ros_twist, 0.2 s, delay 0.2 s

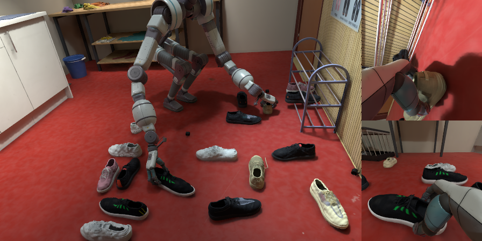R 624 -841 44, 50 9 -86, 18 -98 0, 69, tips 22 15 153, 30 102 154, 6 106 154. L 754 292 44, -30 49 -82, -86 -51 0, 63, tips 20 -14 153, 30 -98 155, 6 -97 154. Base. Camera 1555 -1529 1109, -62 60 -51, 74 67 -11

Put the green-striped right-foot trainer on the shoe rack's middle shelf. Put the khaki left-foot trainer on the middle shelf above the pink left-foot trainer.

right_twist: {linear: {x: -0.001, y: -0.002, z: 0.109}, angular: {x: 0.00, y: 0.00, z: 0.00}}
right_gripper: {position: 0.051}
right_thumb: {thumb_x: 0.000, thumb_y: 0.000, thumb_z: 0.000}
right_index: {index_x: 0.000, index_y: 0.000, index_z: 0.000}
right_middle: {middle_x: 0.000, middle_y: 0.000, middle_z: 0.000}
left_twist: {linear: {x: 0.001, y: -0.002, z: 0.106}, angular: {x: 0.00, y: 0.00, z: 0.00}}
left_gripper: {position: 0.046}
left_thumb: {thumb_x: 0.000, thumb_y: 0.000, thumb_z: 0.000}
left_index: {index_x: 0.000, index_y: 0.000, index_z: 0.000}
left_middle: {middle_x: 0.000, middle_y: 0.000, middle_z: 0.000}
cmd_vel: {linear: {x: 0.000, y: 0.000}, angular: {z: 0.00}}
